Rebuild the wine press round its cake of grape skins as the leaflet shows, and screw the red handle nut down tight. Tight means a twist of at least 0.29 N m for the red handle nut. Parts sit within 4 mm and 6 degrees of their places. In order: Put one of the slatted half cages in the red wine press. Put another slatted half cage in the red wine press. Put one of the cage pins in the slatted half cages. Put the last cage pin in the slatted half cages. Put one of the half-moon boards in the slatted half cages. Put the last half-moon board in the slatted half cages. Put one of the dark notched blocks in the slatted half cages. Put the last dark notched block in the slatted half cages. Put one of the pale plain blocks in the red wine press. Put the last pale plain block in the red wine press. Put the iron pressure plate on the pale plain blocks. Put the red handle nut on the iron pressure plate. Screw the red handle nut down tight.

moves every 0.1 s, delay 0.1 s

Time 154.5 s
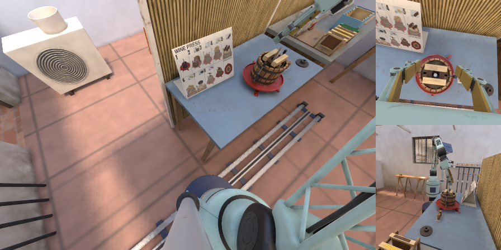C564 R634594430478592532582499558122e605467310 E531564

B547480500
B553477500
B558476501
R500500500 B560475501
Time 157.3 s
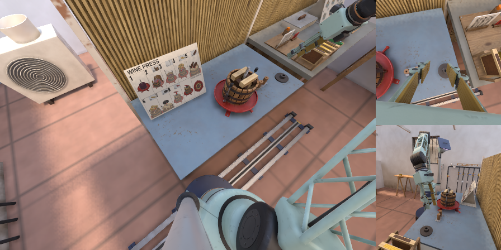C564 R670623427490592538598502521060e622480314 E531564

R528549497500509498500
R519543498500507498500
R512535498500505498500
R506524499
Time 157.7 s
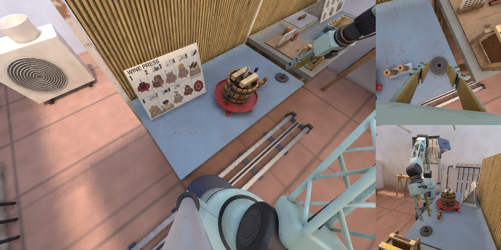C564 R679641426494592538599501512060e630490319 E531564

R502515500
R500506500
hold
hold
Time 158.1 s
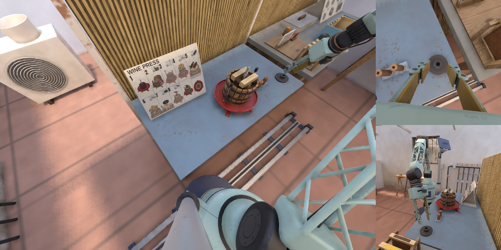C564 R680645426496592539599500511060e630492320 E531564

hold
hold
R500506501
R500512503501501500500
R499520504
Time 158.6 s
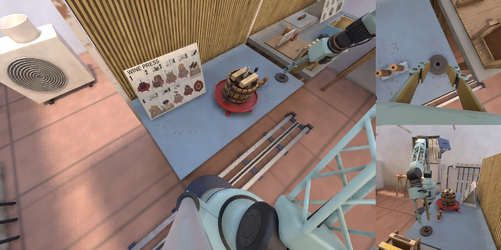C564 R680647426496592539599500511060e631493321 E531564

R499522504
R499523505
R499521505
R499516504
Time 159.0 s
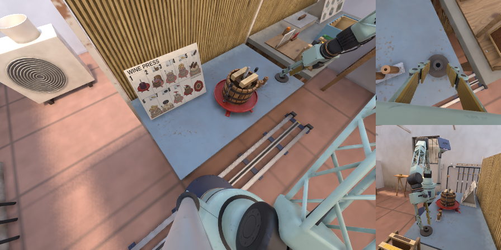C564 R679656428496592539599500510060e633499326 E531564

R500509502
R500504501
hold
R500500500
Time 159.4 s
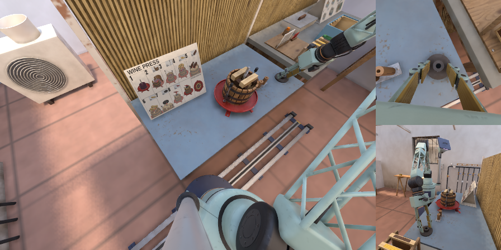C564 R679660429496592539599500510060e633501327 E531564

R500500500500500500466
hold
hold
hold
hold
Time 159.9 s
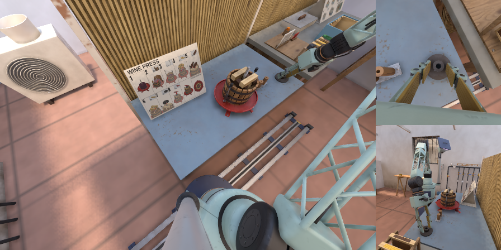C564 R679660429496592539599500510041e633501327 E531564

hold
hold
hold
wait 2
R501492500
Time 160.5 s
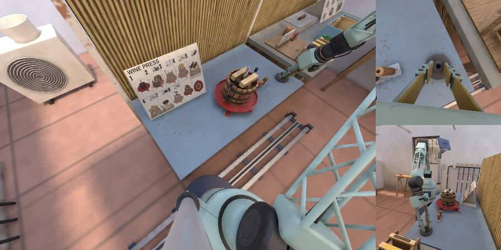C564 R679660429496592539599500510036e633501327 E531564

R499482499
R493465496500499500500
R484453492
R472448486500497500500
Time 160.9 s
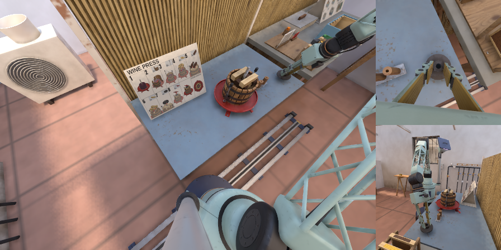C564 R676648427496592540599500511036e629492322 E531564

R462451482500496500500
R455454479499495501500
R453456477498494501500
R452459477498494501500
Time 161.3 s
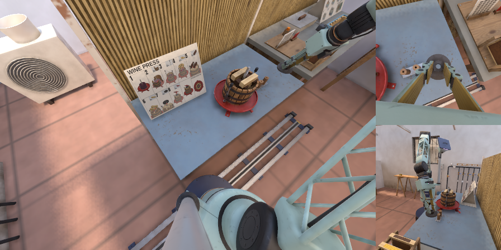C564 R661630420495591540599498516036e618477313 E531564

R450461477499494502500
R449462476499494502500
R449463475499494502500
R448465475498494502500
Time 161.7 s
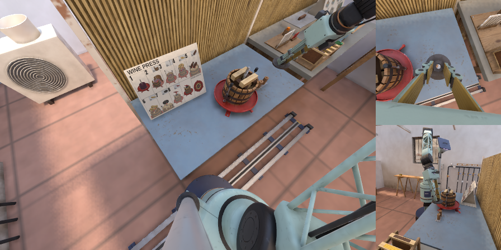C564 R637612409492591540597498524036e600458297 E531564

R447467475498494502500
R446469474499493502500
R445470473499493502500
R444472473499493502500
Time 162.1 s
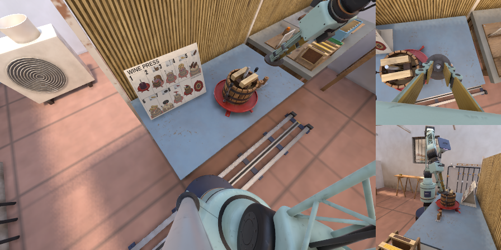C564 R615599398489591539595498532036e585447282 E531564

R444475473498493501500
R445480473499494502500
R447486474499494502500
R456498479499494502500
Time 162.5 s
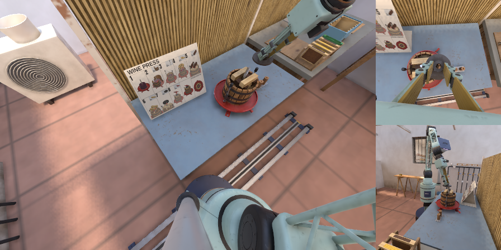C564 R594591388487592538592498538036e575441271 E531564

R467509484
R483514492499497502500
R493511497
R499506499
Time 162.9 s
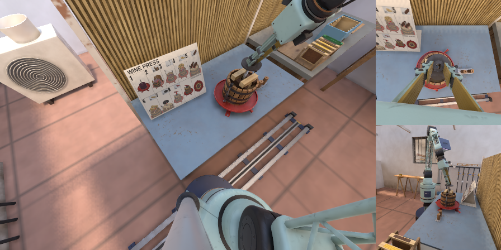C564 R582595382484592536590499543036e570439268 E531564

hold
hold
R500499500
hold
hold
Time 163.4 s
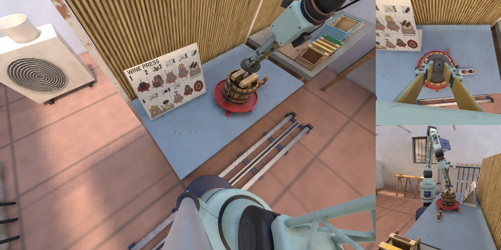C564 R582596382484592536590499543036e571439268 E531564

hold
R500502500
R500506500500500501500
R500510500
R500511499
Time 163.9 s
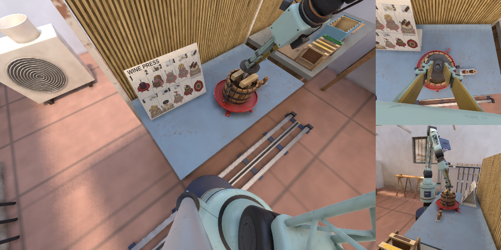C564 R582599382483592536590500543036e572440271 E531564

R500515499
R500519500
R500519500
R500514499
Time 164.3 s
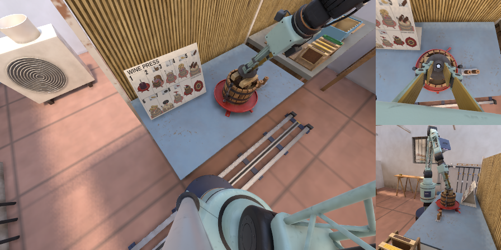C564 R582607382483592536590500543036e573442276 E531564

R500508499
R500505500
R500502500
hold
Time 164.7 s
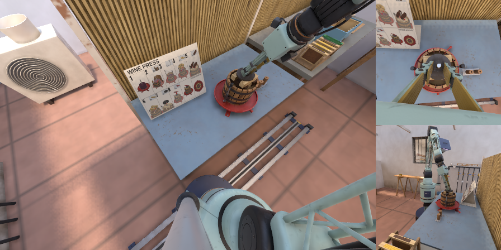C564 R582610382483592536590500543036e574443278 E531564

R500499499
hold
R500500500500500500516
hold
hold
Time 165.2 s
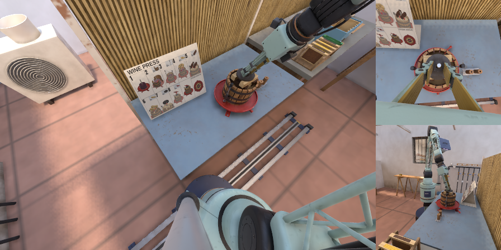C564 R582610382483592536590500543040e574443278 E531564

hold
hold
hold
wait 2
R500492500
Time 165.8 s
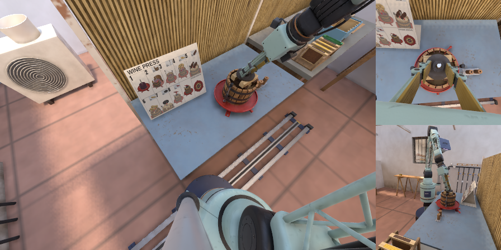C564 R582610382483592536590500543052e574443278 E531564

R500483501
R500473505498502499500
R500470511495505498496
R500477517492507497500
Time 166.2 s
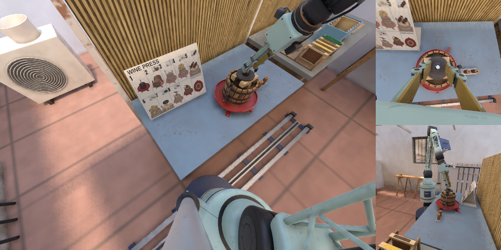C564 R582600384485593534592500540052e571441273 E531564

R501489522490508496500
R500499527488510496500
R500503531487512495497
R500508534486514495493
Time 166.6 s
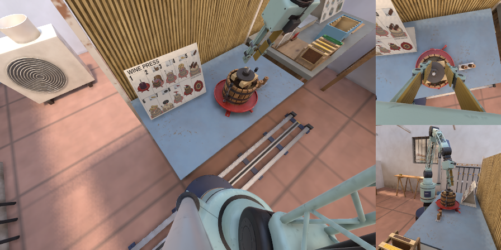C564 R582597395494598518597501526045e569446286 E531564

R500513535485514496500
R500516534485514497497
R500520533485513498500
R500522531486512499500
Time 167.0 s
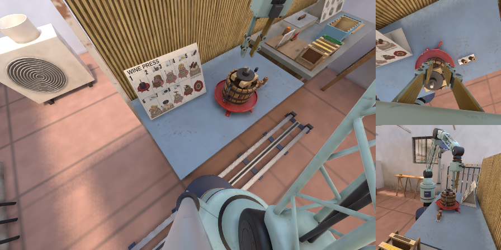C564 R583603409500600496600500506038e568460311 E531564

R499525530487512499496
R499527528488511500500
R499529527489510501500
R500531525490510501500
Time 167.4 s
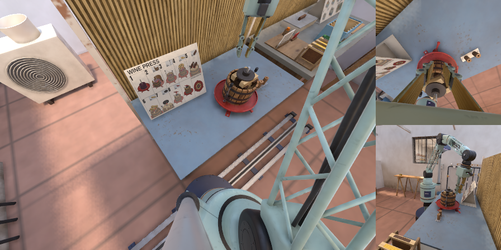C564 R582613421498597476599500489034e571482335 E531564

R499534523490509502500
R499537522491509502500
R499545520492508502500
R499550517493507503500
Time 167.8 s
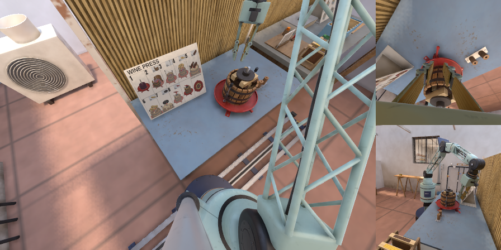C564 R582628431492593463597499476034e574506354 E531564

R499550511495505502500
R500542505
R499527501501500501500
R500518501
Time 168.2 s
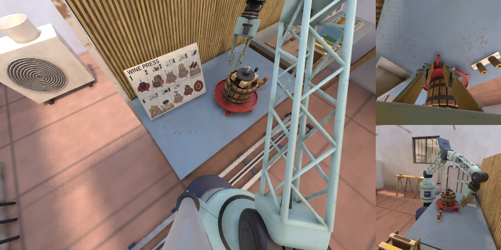C564 R582645434488590458596499472034e576522362 E531564

R500509500
hold
hold
hold
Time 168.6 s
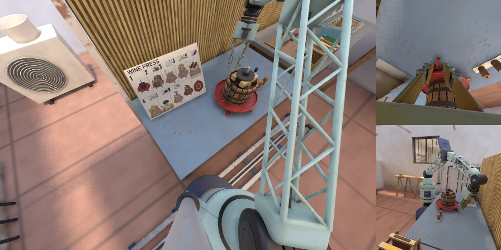C564 R582647434488591459596500472034e577522362 E531564

hold
R499505499
R498512497500501500500
R497519496
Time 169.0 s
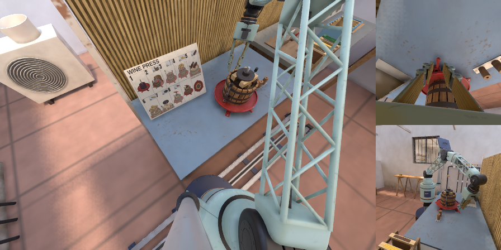C564 R582650434488591460596500471034e577522363 E531564

R497522495
R497523495
R498520495501501500500
R499515497
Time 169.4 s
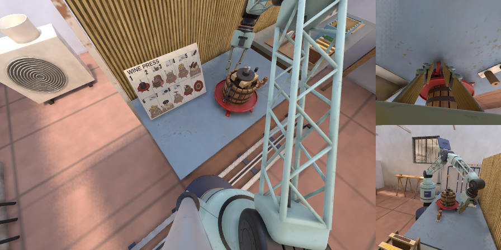C564 R581659431488591459595500470034e576525364 E531564

R500509497
R500505499
hold
hold
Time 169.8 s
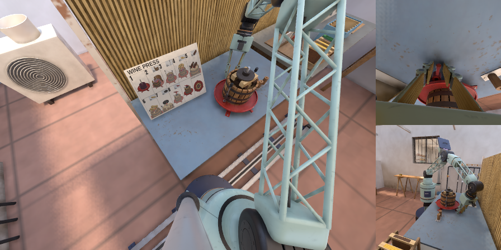C564 R581662431487591460595500470034e577525364 E531564

R500500500500500500490
R500500500500500500490
R500500500500500500475
hold
